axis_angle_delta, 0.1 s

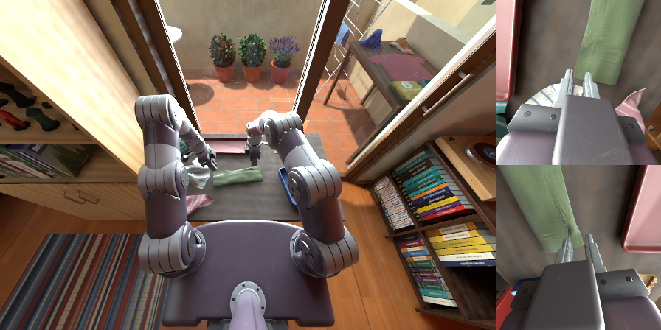R 503 -29 53, -10 0 -99, 99 12 -10, 24. L 471 178 58, -3 -25 -97, -99 -13 6, 20. Base. Head 0 57. Camera 14 1 791, 54 0 -84, 0 -100 0

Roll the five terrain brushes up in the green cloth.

right position: -1.0 0.4 1.7; rotation: -0.02 -1.00 0.00 2.4
left position: -0.4 1.0 1.7; rotation: 0.23 -0.97 0.00 2.0
head: -0.1 0.0
